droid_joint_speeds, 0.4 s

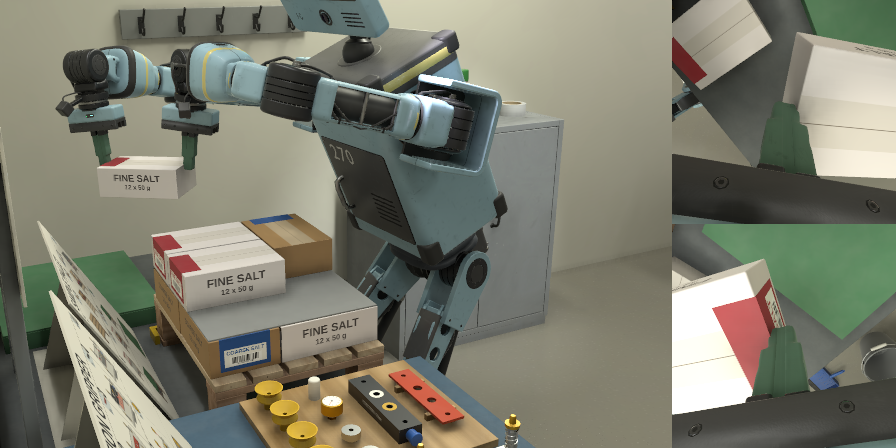R joints 118 29 -77 63 93 -105 -11, 609 -230 1069, -7 9 -99, 72 -68 -11, 0. L joints 129 -2 -89 79 101 -88 129, 463 -106 1073, 8 -7 -99, 73 -68 11, 0. Torso joints 435. Base. Camera 1001 1412 1453, -49 -82 -31, -86 51 -1

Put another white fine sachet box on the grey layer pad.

[0.00, 0.00, 0.00, 0.00, 0.00, 0.00, 0.00, 1.00, 0.00, 0.00, 0.00, 0.00, 0.00, 0.00, 0.00, 1.00, 0.000, 0.049, 0.155, 0.620]
